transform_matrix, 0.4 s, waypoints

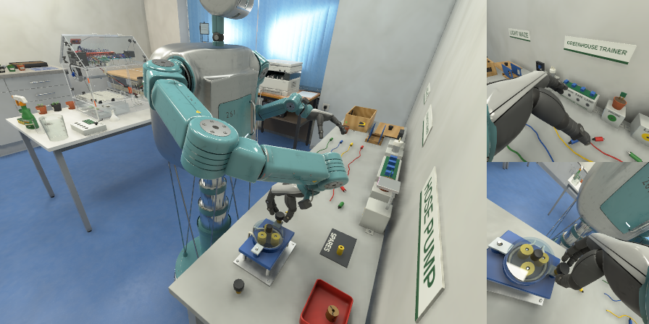R 397 -161 111, 0 1 -100, -97 25 0, 29, tips 15 25 124, 24 70 125, 7 69 125. L 396 343 202, 66 -40 -63, -59 -80 -11, 96, tips 15 12 123, 21 -106 124, 4 -106 125. Base. Camera 572 -658 575, -46 74 -49, 83 55 4
right matrix: -0.251 -0.968 0.002 0.397 -0.968 0.251 0.010 -0.161 -0.011 0.001 -1.000 0.111; gripper: 0.029; thumb: 0.015 0.025 0.124; index: 0.024 0.070 0.125; middle: 0.007 0.069 0.125
left matrix: 0.459 -0.590 0.664 0.396 -0.445 -0.800 -0.402 0.343 0.769 -0.111 -0.630 0.202; gripper: 0.096; thumb: 0.015 0.012 0.123; index: 0.021 -0.106 0.124; middle: 0.004 -0.106 0.125
base: 0.000 0.000 0.000

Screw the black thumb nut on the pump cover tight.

right matrix: 0.210 -0.978 0.001 0.396 -0.978 -0.210 -0.001 -0.161 0.002 -0.001 -1.000 0.111; gripper: 0.022; thumb: 0.015 0.026 0.124; index: 0.024 0.064 0.125; middle: 0.006 0.061 0.125
left matrix: 0.459 -0.590 0.664 0.396 -0.445 -0.800 -0.403 0.343 0.769 -0.110 -0.629 0.202
